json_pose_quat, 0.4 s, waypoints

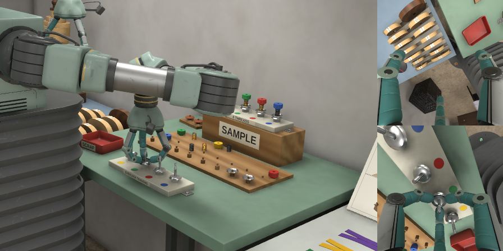R 345 -189 33, 0 0 -100, -50 87 0, 25, tips 0 -23 133, 16 9 133, -18 9 133. L 382 232 260, 0 0 -100, 0 -100 0, 142, tips 0 82 147, 71 -41 147, -71 -41 147. Base. Camera -494 -1268 559, 64 70 -30, 75 -66 4
{"right": {"position": [0.345, -0.189, 0.033], "rotation": [0.002, 0.258, -0.966, -0.001], "gripper": 0.025, "thumb": [0.000, -0.023, 0.133], "index": [0.016, 0.009, 0.133], "middle": [-0.018, 0.009, 0.133]}, "left": {"position": [0.382, 0.232, 0.260], "rotation": [0.000, -1.000, -0.001, 0.001], "gripper": 0.142, "thumb": [0.000, 0.082, 0.147], "index": [0.071, -0.041, 0.147], "middle": [-0.071, -0.041, 0.147]}, "base": [0.000, 0.000, 0.000]}

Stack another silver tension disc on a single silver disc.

{"right": {"position": [0.348, -0.192, 0.068], "rotation": [0.001, 0.258, -0.966, -0.001], "gripper": 0.043, "thumb": [0.000, -0.031, 0.133], "index": [0.025, 0.015, 0.133], "middle": [-0.026, 0.015, 0.133]}, "left": {"position": [0.382, 0.231, 0.260]}}
